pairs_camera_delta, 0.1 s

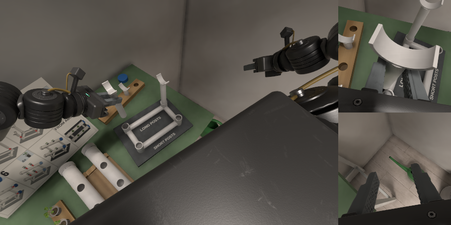R 335 -183 607, -14 -16 98, 98 -18 11, 48. L -188 -51 532, 50 -20 85, 77 54 -32, 23. Base. Head -33 59. Camera 662, 0 -52 -85

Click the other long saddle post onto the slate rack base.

R: position x=+0 y=+0 z=+0 | L: position x=+0 y=+35 z=+14 rotation rx=-0.4 ry=+0.9 rz=+1.3 grip=-23 | base forward=+0 left=+0 turn_left=+0.0
